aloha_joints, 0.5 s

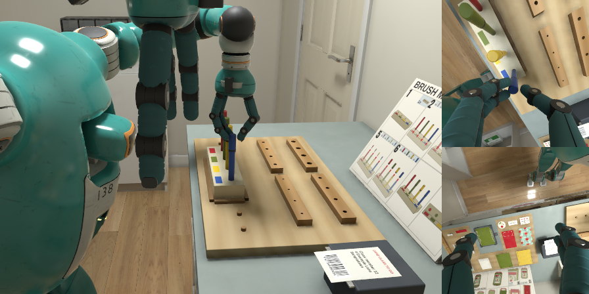R joints 131 104 -74 114 125 -115 -43, 321 -354 374, 0 0 -100, 0 100 0, 126, tips 0 -75 146, 12 74 147, -12 74 147. L joints 100 73 -64 127 -77 92 55, 377 177 180, 0 0 -100, 93 -38 0, 15, tips 0 17 145, 12 -15 147, -12 -16 147. Torso joints 448. Base. Camera 378 -688 493, -3 93 -37, 100 4 1
[1.738, 1.268, -1.125, 2.210, -1.340, 1.607, 0.964, 0.12, 0.000, 0.017, 0.145, 0.012, -0.015, 0.147, -0.012, -0.016, 0.147, 2.286, 1.811, -1.286, 1.982, 2.185, -2.011, -0.759, 1.00, 0.000, -0.075, 0.146, 0.012, 0.074, 0.147, -0.012, 0.074, 0.147, 0.448, 0.000, 0.000, 0.000]

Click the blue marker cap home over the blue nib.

[1.732, 1.267, -1.128, 2.212, -1.347, 1.603, 0.964, 0.00, 0.000, 0.011, 0.144, 0.012, -0.008, 0.146, -0.012, -0.010, 0.146, 2.286, 1.810, -1.286, 1.982, 2.185, -2.010, -0.759, 1.00, 0.000, -0.075, 0.146, 0.012, 0.074, 0.147, -0.012, 0.074, 0.147, 0.448, 0.000, 0.000, 0.000]
